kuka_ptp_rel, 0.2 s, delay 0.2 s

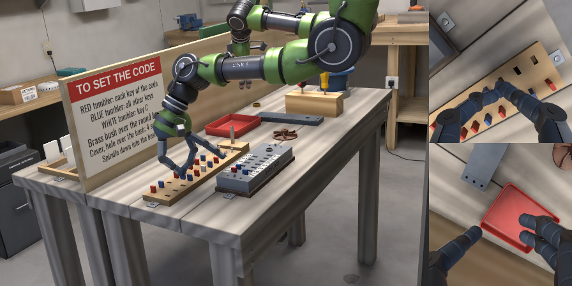R joints 14 -1 103 -34 -80 -122, 466 -380 150, 0 0 -100, -29 96 0, 45, tips 0 -31 145, 12 30 146, -12 30 146. L joints -16 8 78 -31 -63 -129, 540 141 63, -8 3 -100, 88 47 -6, 45, tips 0 6 144, 12 -103 128, -12 -8 144. Torso joints 776. Base. Camera 197 1098 490, 24 -91 -34, -97 -22 -10

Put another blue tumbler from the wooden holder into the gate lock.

R: GRIP(45.0)
L: PTP_REL {A1 -3.33, A2 -5.33, A3 6.43, A4 -0.96, A5 -2.63, A6 2.44}
L: GRIP(30.2)
